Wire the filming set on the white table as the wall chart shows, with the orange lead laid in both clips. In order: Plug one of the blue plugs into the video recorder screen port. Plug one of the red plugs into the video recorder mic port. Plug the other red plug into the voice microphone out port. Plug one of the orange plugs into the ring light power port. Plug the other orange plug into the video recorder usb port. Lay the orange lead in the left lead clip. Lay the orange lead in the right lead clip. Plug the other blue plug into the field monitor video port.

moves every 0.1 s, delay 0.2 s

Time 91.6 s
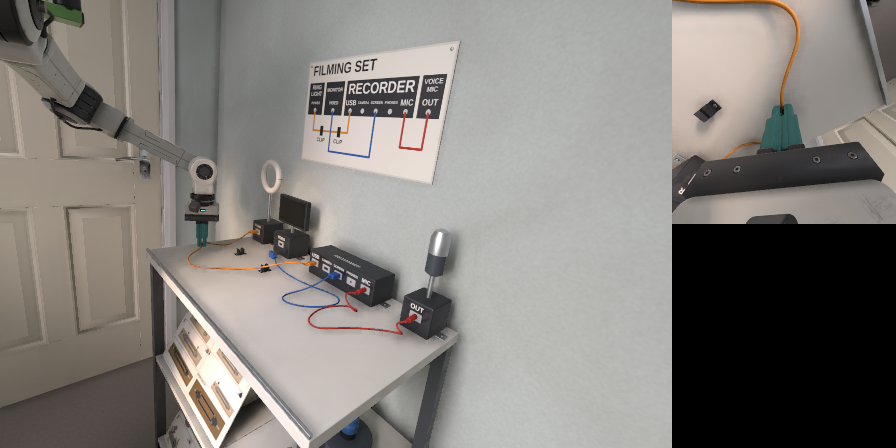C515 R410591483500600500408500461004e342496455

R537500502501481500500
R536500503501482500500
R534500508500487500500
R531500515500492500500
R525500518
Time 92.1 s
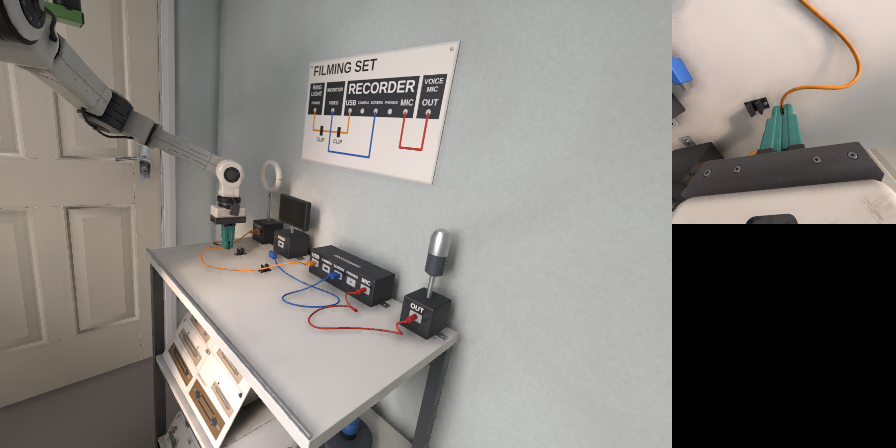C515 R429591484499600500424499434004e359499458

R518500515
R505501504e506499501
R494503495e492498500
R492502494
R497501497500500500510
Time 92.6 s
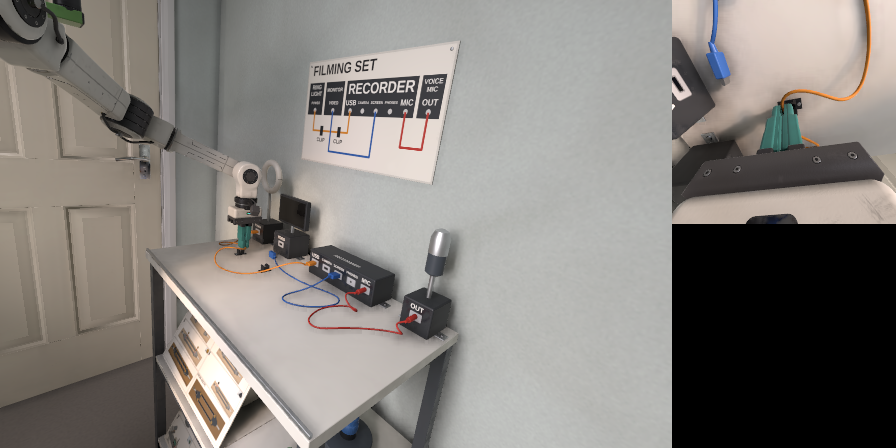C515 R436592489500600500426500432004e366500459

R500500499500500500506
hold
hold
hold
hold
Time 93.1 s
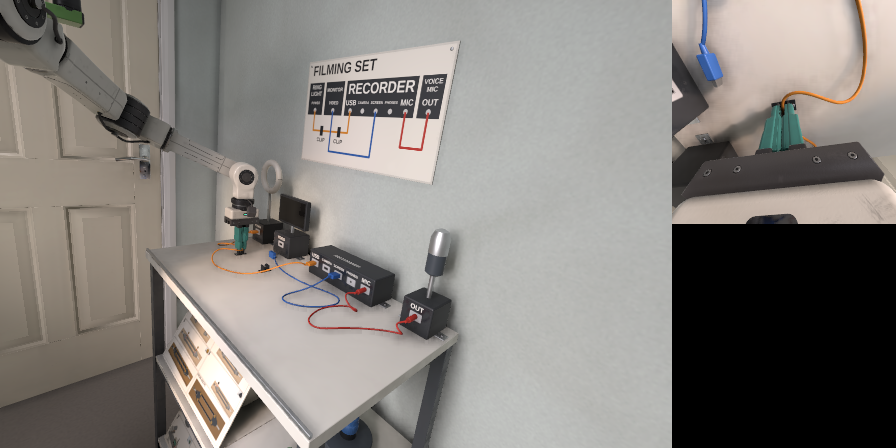C515 R435592488500600500426500432009e365500459

hold
hold
R500500500500500500525
hold
hold
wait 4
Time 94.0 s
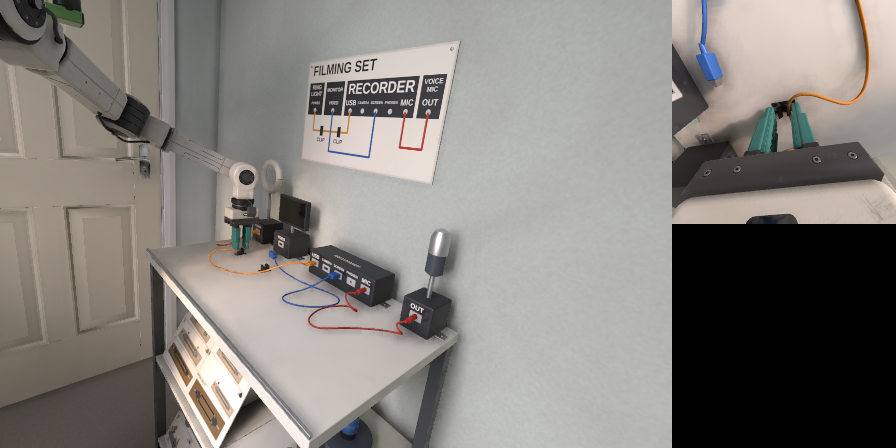C515 R435592488500600500426500432032e365500459

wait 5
R500499499500500500496
hold
hold
R499500500500500500496
R499500500500500500496
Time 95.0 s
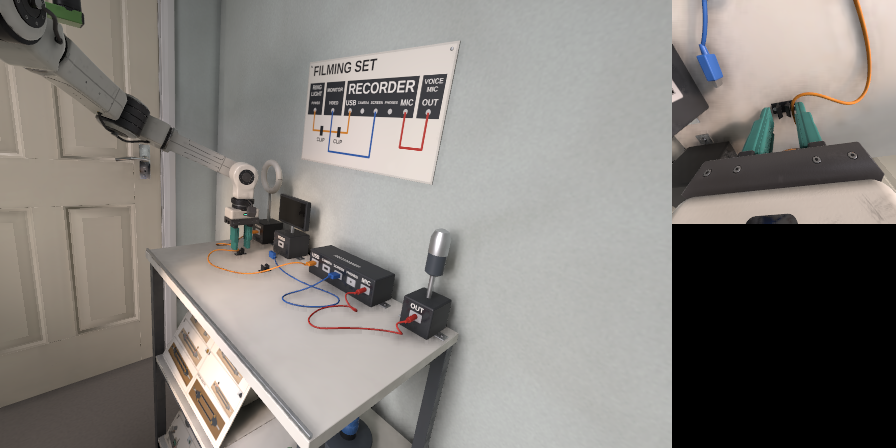C515 R435592488500600500426500432030e365500459

R500500500500500500496
R500500500500500500496
R500499500500500500496
R500499500500500500496
R500499500500500500496
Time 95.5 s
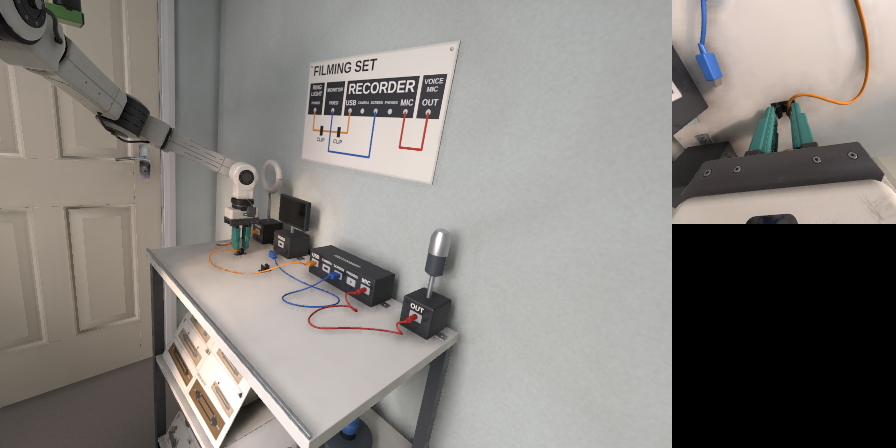C515 R435592488500600500426500432021e365500459

R500500500500500500496
R500500500500500500496
R500500500500500500496
R500500499500500500497
R500500499500500500497
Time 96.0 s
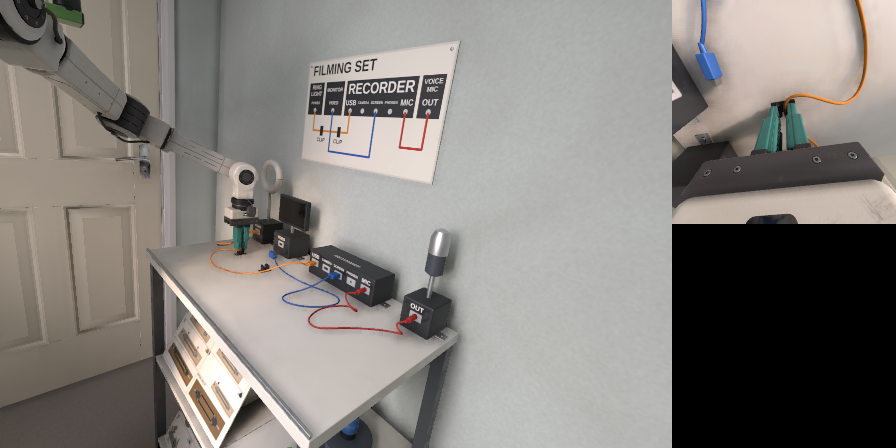C515 R435592488500600500426500432010e365500459

hold
R500499500500500500497
hold
hold
R500500500500500500505
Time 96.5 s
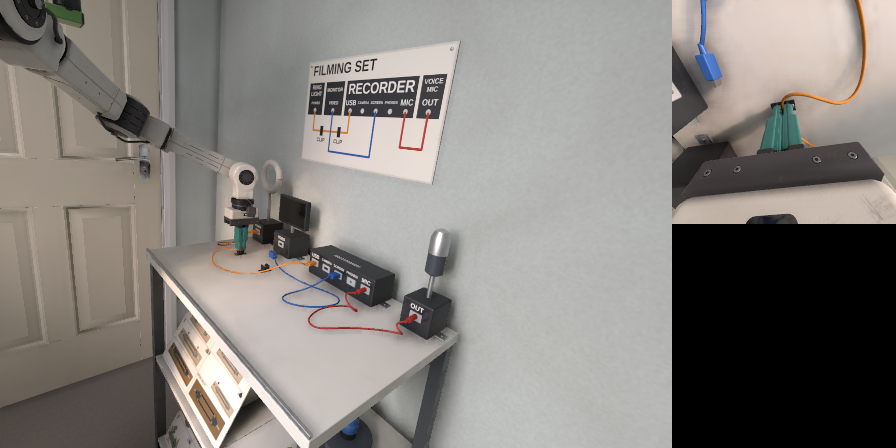C515 R435592488500600500426500432003e365500459

hold
hold
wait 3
R508497507
R516495515
R521496519
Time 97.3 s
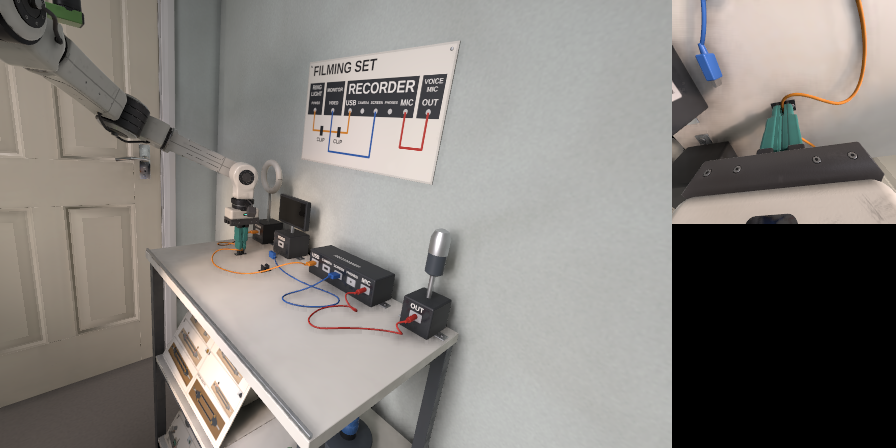C515 R435592488500600500426500432004e367501459

R518499518
R503500503
R486501487e480497501
R480501481
R483502484
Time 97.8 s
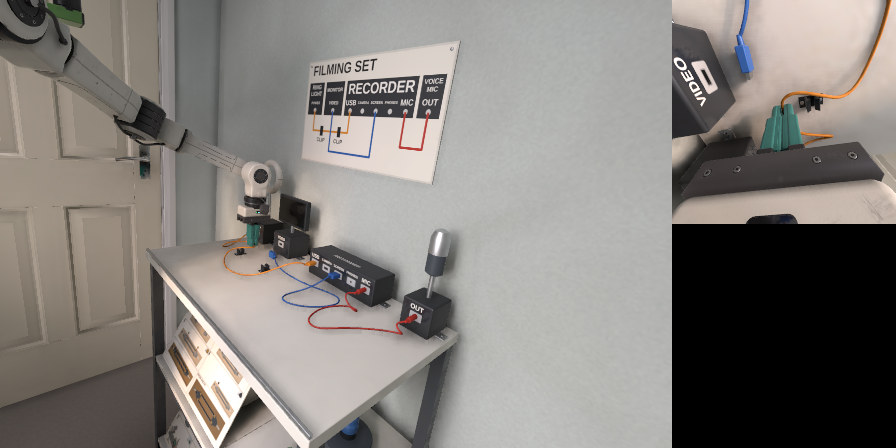C515 R441591494499600500426500432004e371501459

R490503490
R496501496499500500512
hold
hold
hold
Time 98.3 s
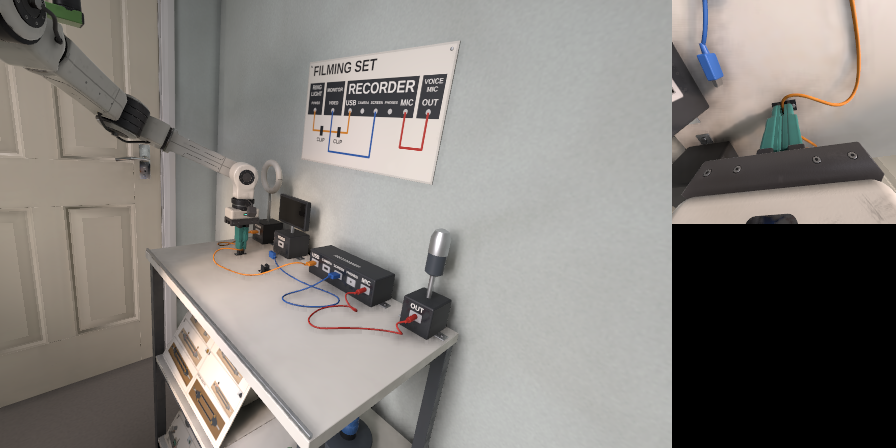C515 R435592488500600500426500432004e365501459

hold
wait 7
R500500500500500500512
hold
hold
hold
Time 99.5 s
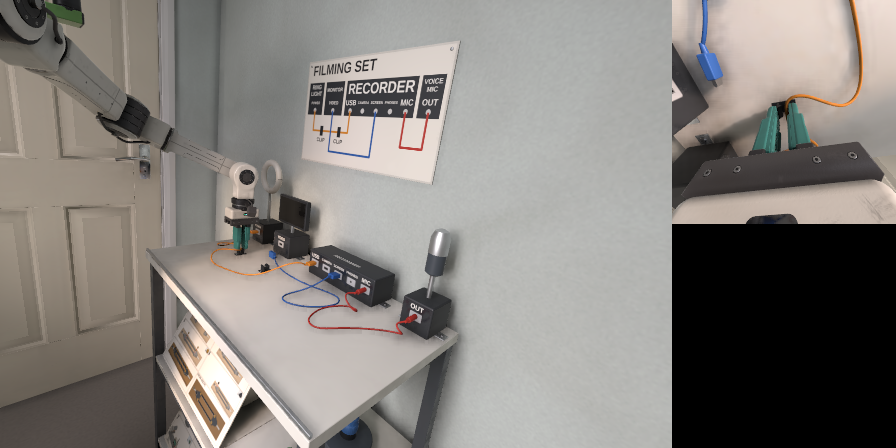C515 R435592488500600500426500432016e365501459

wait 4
R500499500500500500496
hold
hold
hold
R500500500501500500496
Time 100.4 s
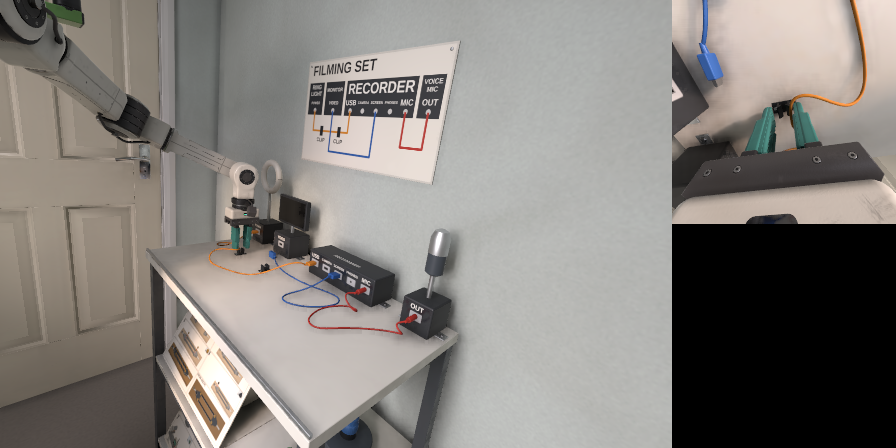C515 R435592488500600500426500432024e365501459

hold
R500500500500500500496
hold
R500499499500500500496
hold
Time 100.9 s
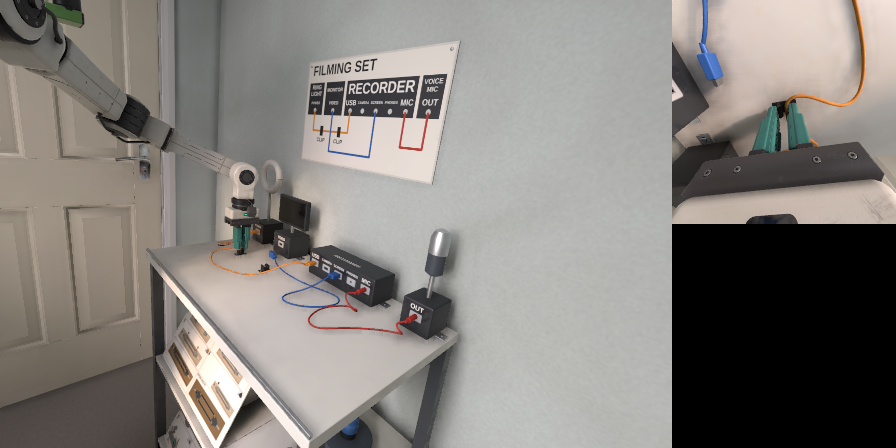C515 R435592489500600500426500432016e365501459

R499500500500500500497
hold
R500500500500500500497
hold
hold
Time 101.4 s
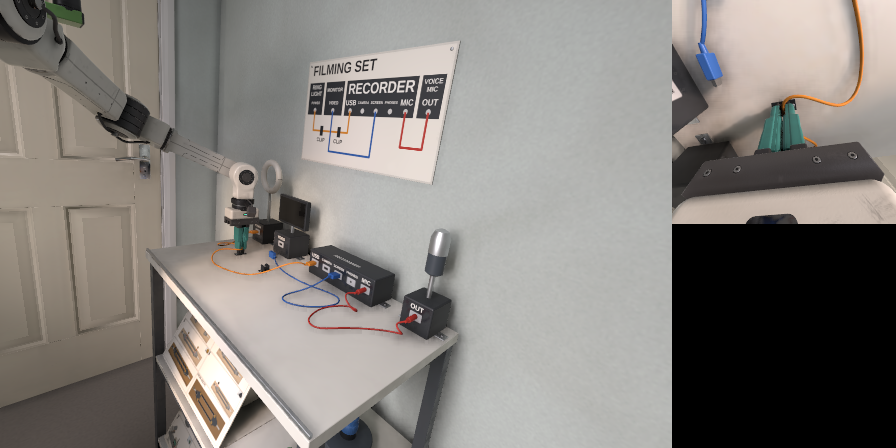C515 R435592488500600500426500432004e365501459

hold
hold
R500499500500500500505
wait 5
R504499496500505500500
R507498491500511500500
R510498489500515500500
R509499490500515500500
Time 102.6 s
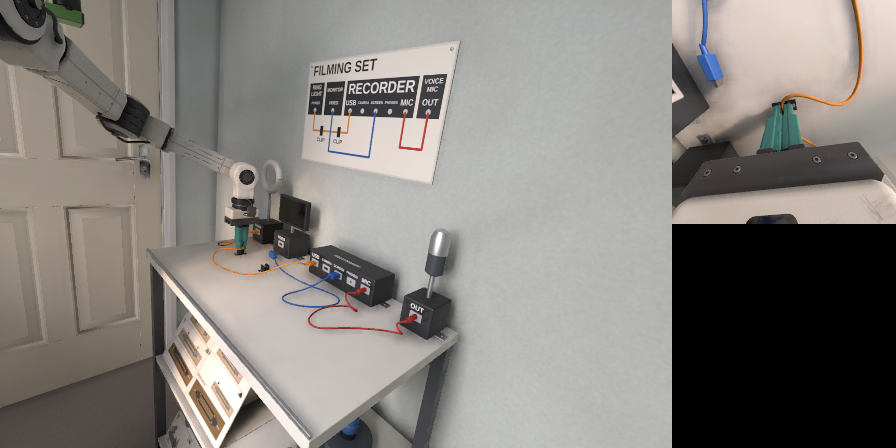C515 R436592487500600500423500436004e366501459

R507500492500511500500
R504500495500506500500e504497501
hold
hold
hold
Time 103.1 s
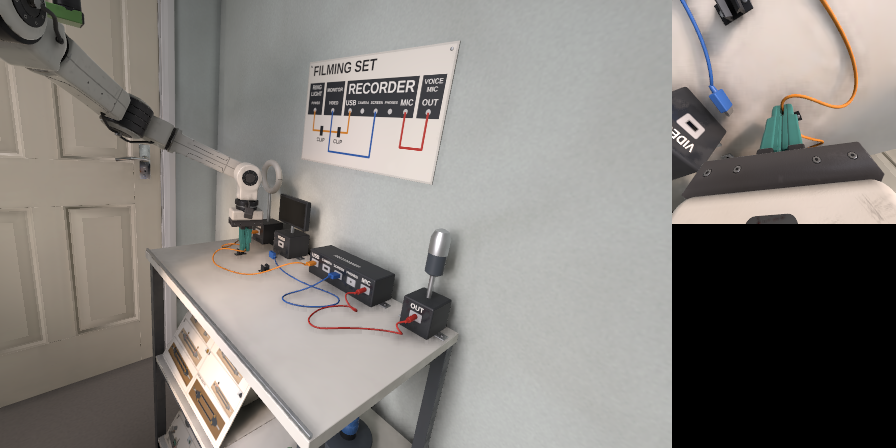C515 R440592483500600500412500452004e368500459

hold
hold
R501502499500506500500
R501504499500511500500
R500506499500508500500
R499506499500503500500
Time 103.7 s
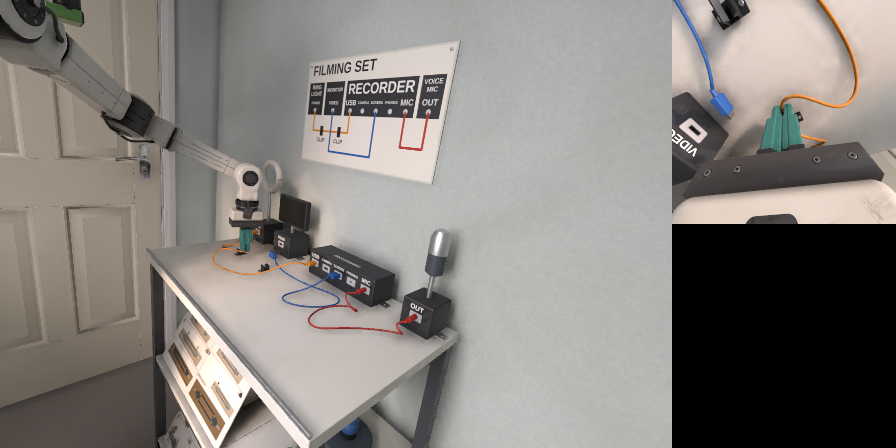C515 R440593483500600500409500459004e368500459

R499506498
R498506498
R498506498
R499505499
R499503500
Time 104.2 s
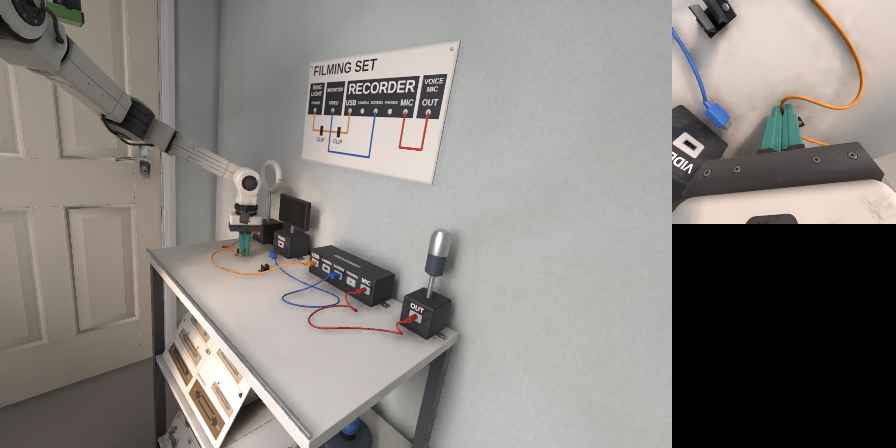C515 R439596482500600500408500461004e368502458

R500501500
hold
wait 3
R500498500500500500527
hold
hold
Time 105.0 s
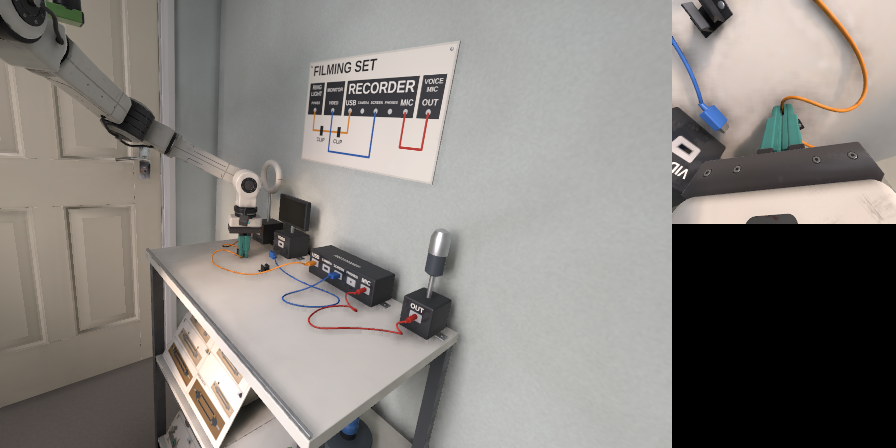C515 R439597482500600500408500461004e369503458

hold
hold
hold
hold
hold
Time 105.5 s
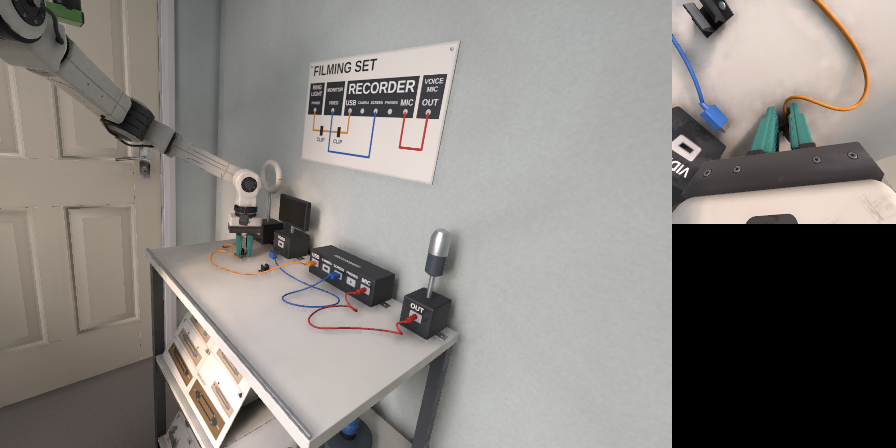C515 R439597482500600500408500461028e368503458

hold
hold
R499483500
R498468502e490480507
R492468512e489479507
R487479519500502500496e489486504
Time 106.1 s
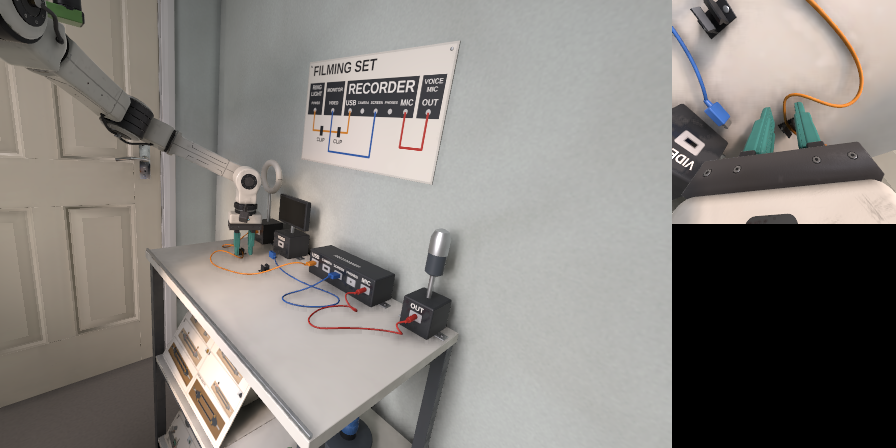C515 R439590483500600500408500461031e366499459

R490489515499511500500e493493502
R496495506499523500500e498496501
R500500501500534500500e501497501
R500500500501542500500
R500500499500546500500
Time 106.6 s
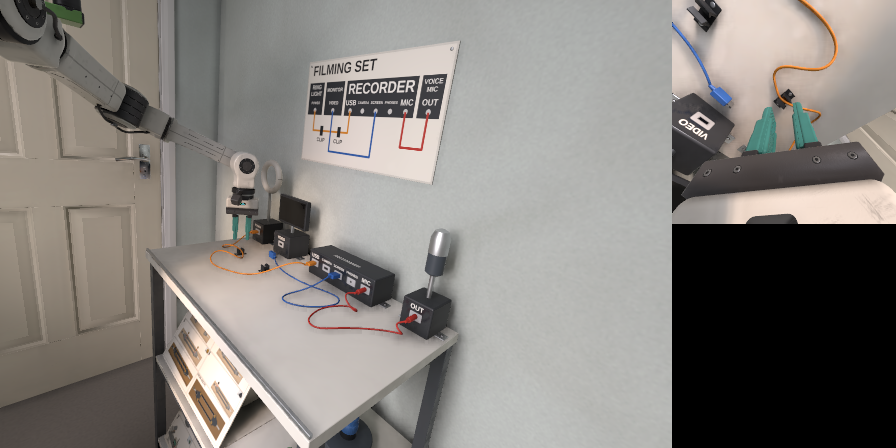C515 R435584488500600500400500490027e364494461

R500499500500545500500e501496501
R500500500500538500500
R500502500500530500500
R499514499500518500500
R499524500e507512497
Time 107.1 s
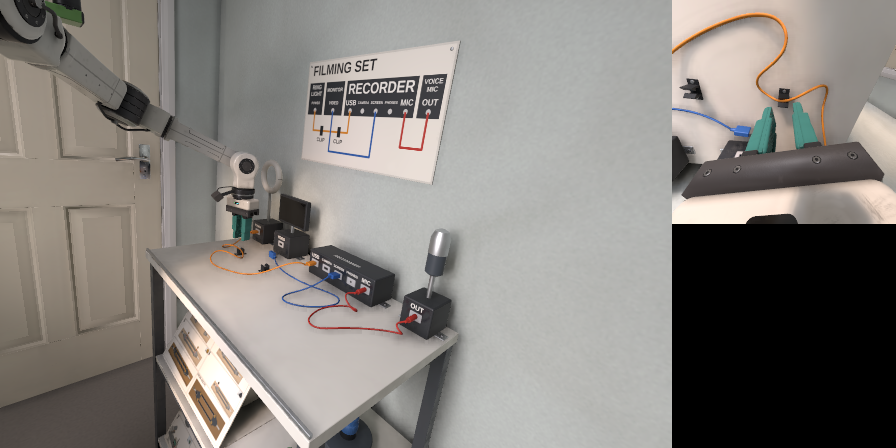C515 R435585488500600500419500559027e364493461

R500523499500503500500
R500515500500504500500
R500508500500509500500
R500507500500514500497
R500507500500516500500
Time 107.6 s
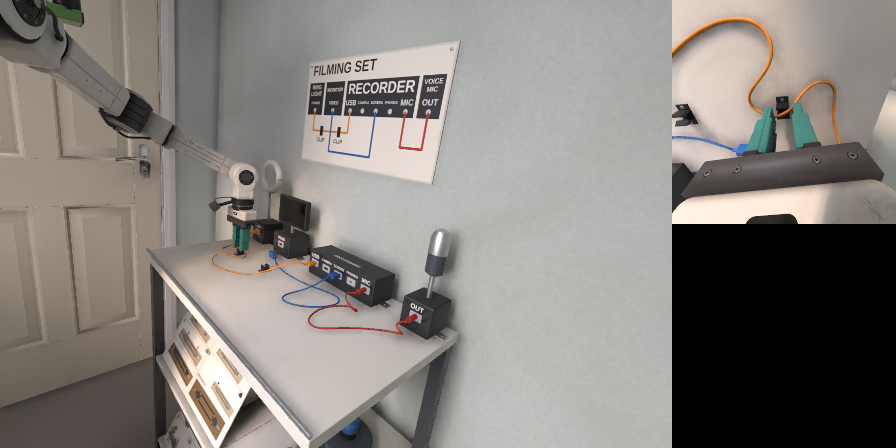C515 R435593488500600500428500569026e367498460

R500507500501515500500
R499508499501507500508
R497508498500499501500
R495508496500492501500
R493508494500489501500e496501499
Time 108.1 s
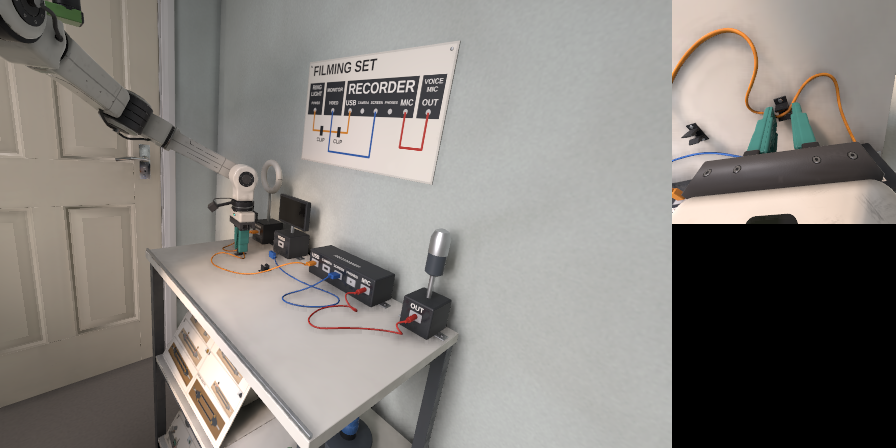C515 R435594488501600500441500580024e367499459

R493508494500491501500
hold
hold
hold
hold
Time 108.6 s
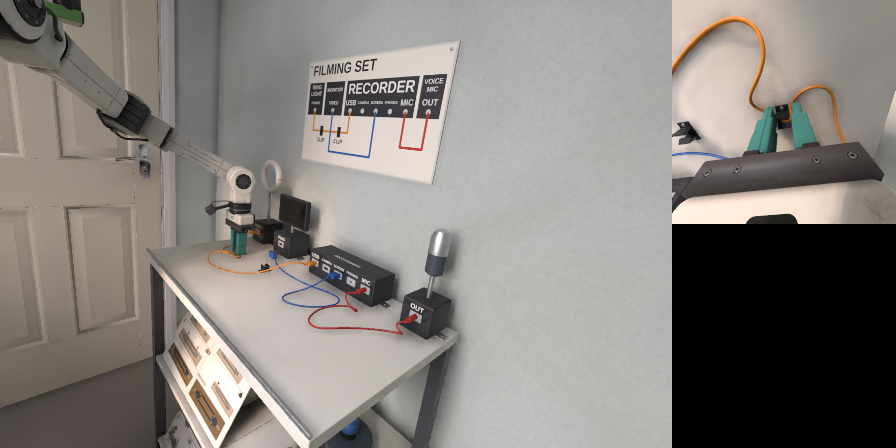C515 R433596487500600501432500573025e365499459

hold
R499500499499500500509
hold
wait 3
R500500500
hold
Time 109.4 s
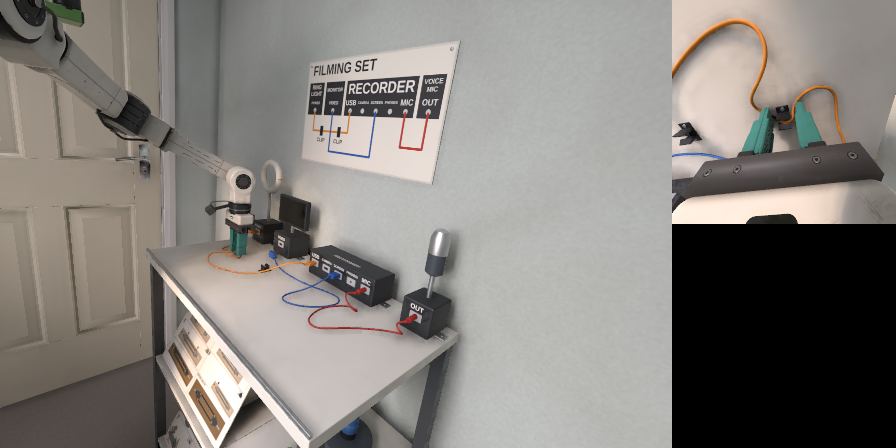C515 R433596487500600500432500573034e365499459

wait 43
R500498500
R500497500
R500494500
R501490500
R502486501
R503484501
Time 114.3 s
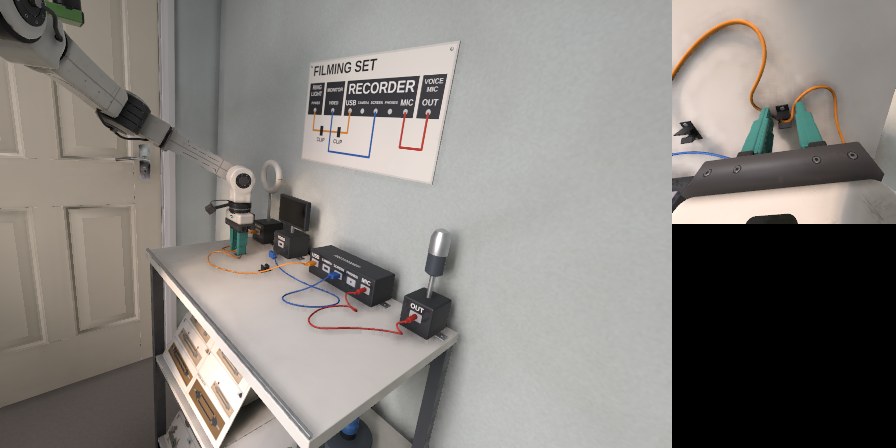C515 R433594487500600500432500574034e365498460

R503486501
hold
hold
hold
R500500500500500500496
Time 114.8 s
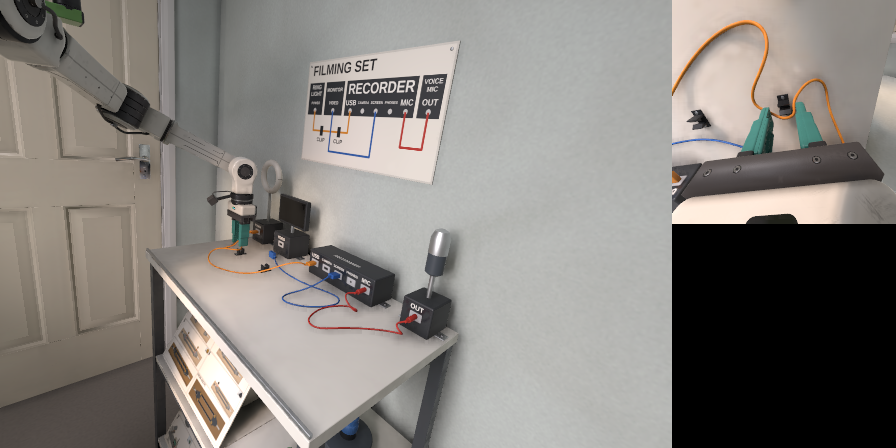C515 R434588487500600500432500573034e364495460

hold
hold
hold
R500499500500500500496
R500499500500500500496
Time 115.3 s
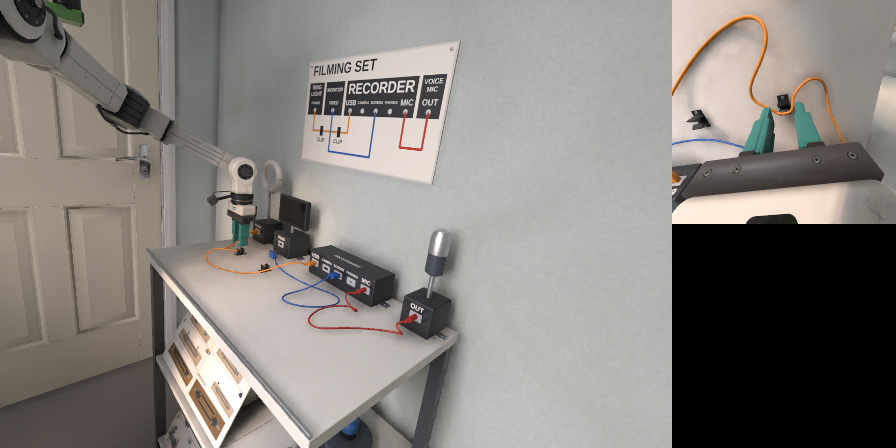C515 R434588487500600500432500573030e364495460

R500499500500500500496
R500500500500500500496
R500500500500500500497
hold
hold
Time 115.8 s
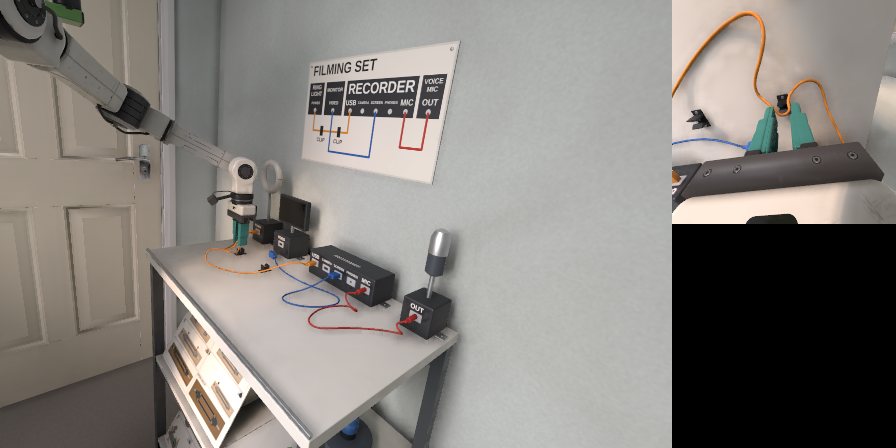C515 R434588488500600500432500573021e364495460

hold
R500500499500500500518
hold
hold
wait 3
R499496501499502502500
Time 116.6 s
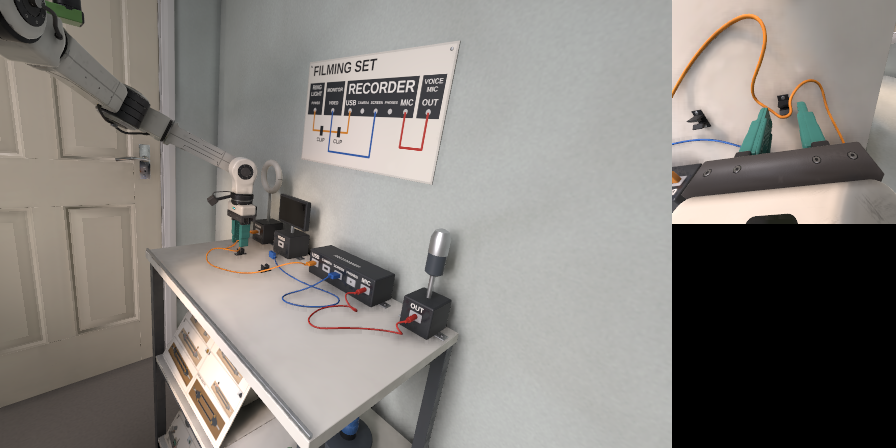C515 R434588487500600500432500573039e364495460

R499490502497504504500
R500486503495506506500
R499486502494506507500
R499489502496505505500
R499493501498503503500
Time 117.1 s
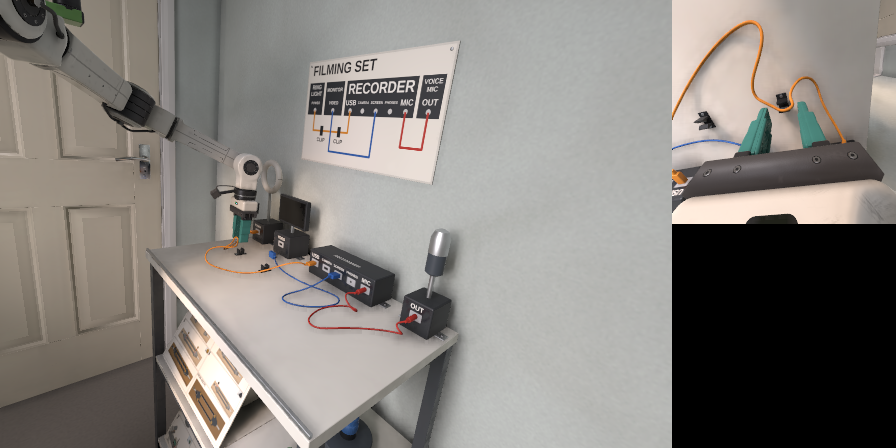C515 R434584488492599494438500578039e369493462

R500496500499502502500
hold
hold
hold
hold
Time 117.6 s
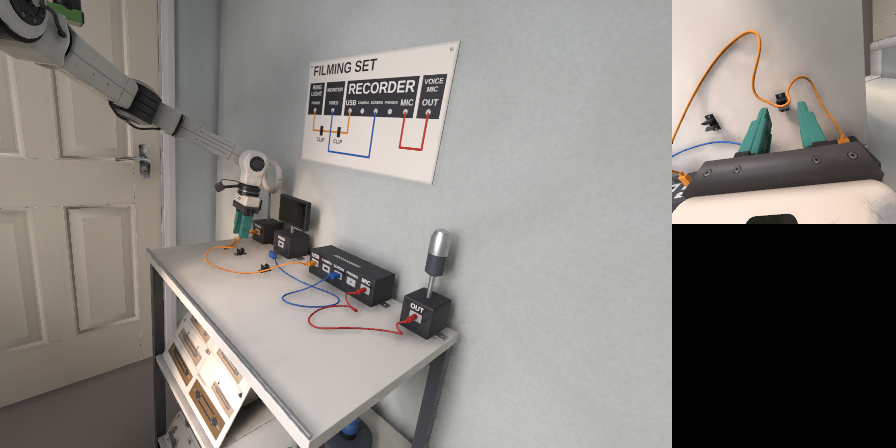C515 R434582489489599492440500580039e371491462

hold
R496500501502506496496e488495501
R492500502505513492500
R490499502506516490500
R491499501505517490500
R491500501504517489500
R491500501504516489496
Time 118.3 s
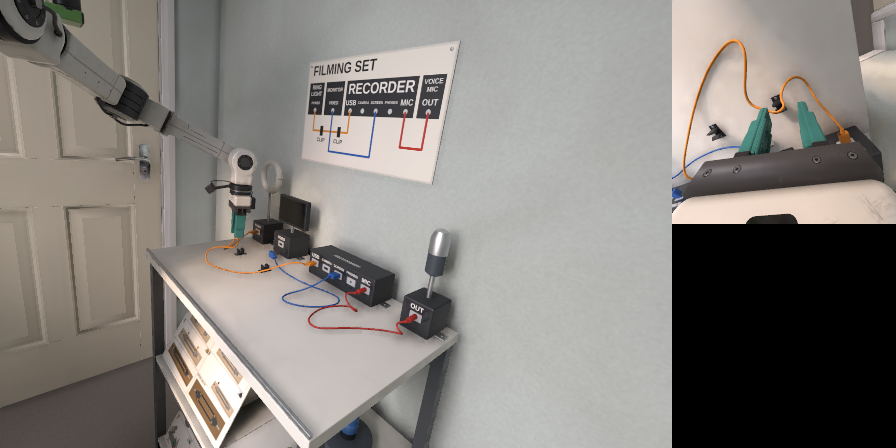C515 R431582489501600500459500591035e360490461

R491499501504516489500
R491499501503516489496
R491500500502516488500e471509488
R492499499501517488496
R491499499501517488500
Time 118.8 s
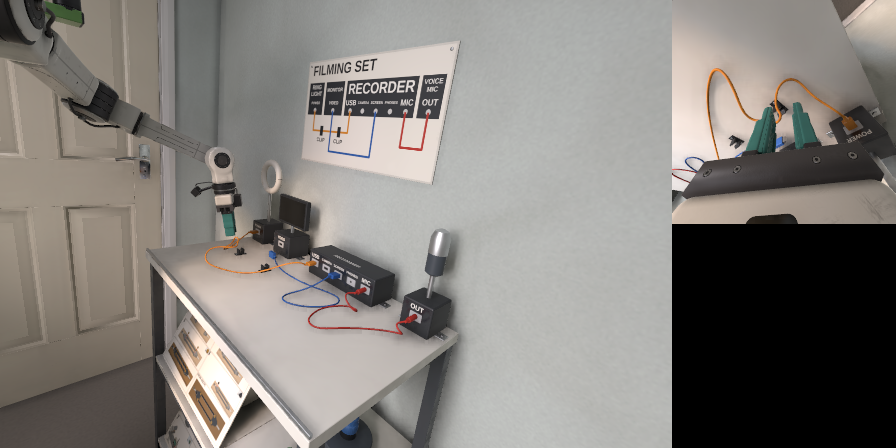C515 R426582490522598503487500599027e343494456

R491499499500516488500
R491499499499516489500
R492500498499516489500
R495504498499513491500
R499509497499509493497
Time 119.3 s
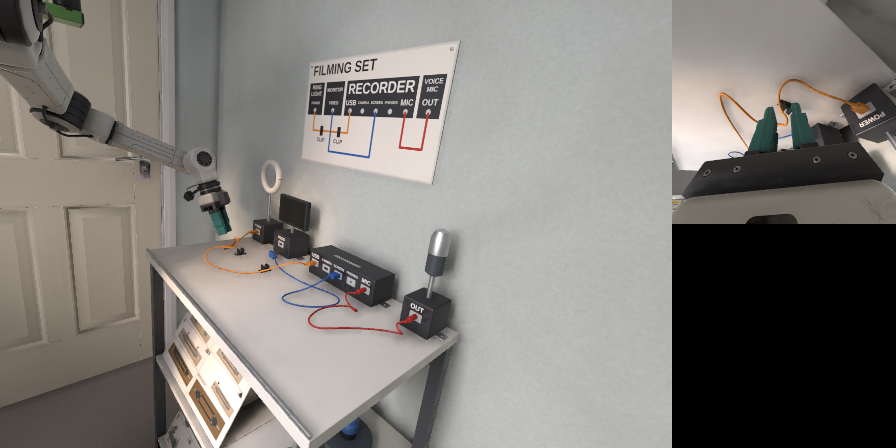C515 R421581489541591493517500598023e333503448

R505515497499505497500
R509518497
R510517497e512507501
R507514498500500500500e509505501
R504508499
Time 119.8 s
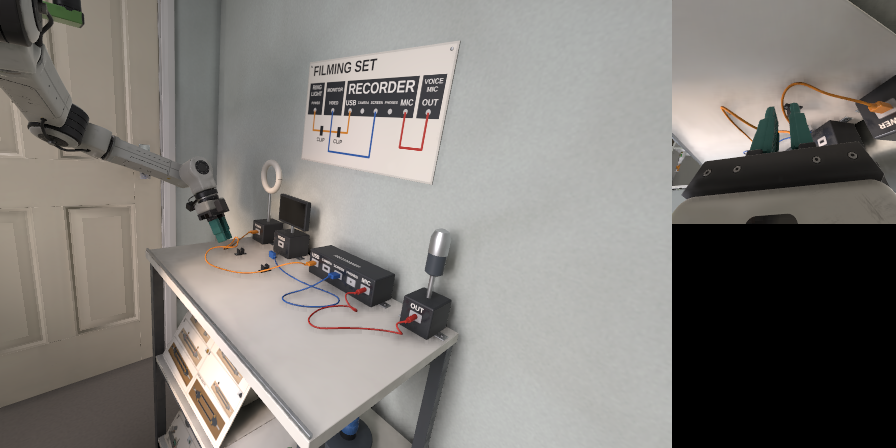C515 R424589488545588488526500597020e336510446

hold
hold
R500499500500500500496
hold
hold
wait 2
